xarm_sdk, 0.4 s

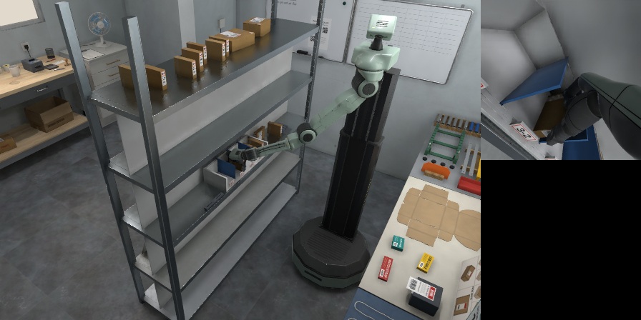R 366 -631 68, -48 -20 -85, 9 -98 18, 72, tips 16 4 151, 27 50 77, 3 139 148, -13 45 71. Base. Camera 1878 478 1440, -66 -47 -58, -59 81 1
arm.set_servo_cartesian([365.9, -631.1, 68.2, 168.0, 29.3, -0.5])
arm.set_gripper_position(529)
arm.move_thumb(15.5, 3.9, 151.2)
arm.move_index(27.5, 50.5, 77.1)
arm.move_middle(2.7, 138.7, 147.7)
arm.move_ring(-13.3, 45.0, 70.5)
base.move(0.0, 0.0, 0.0)

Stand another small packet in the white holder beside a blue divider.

arm.set_servo_cartesian([364.9, -630.3, 65.4, 168.5, 29.3, -0.2])
arm.set_gripper_position(688)
arm.move_thumb(23.1, -11.9, 147.9)
arm.move_index(27.1, 49.7, 77.7)
arm.move_middle(2.6, 147.7, 145.2)
arm.move_ring(-13.3, 45.4, 71.1)
base.move(-0.1, 0.0, 0.0)
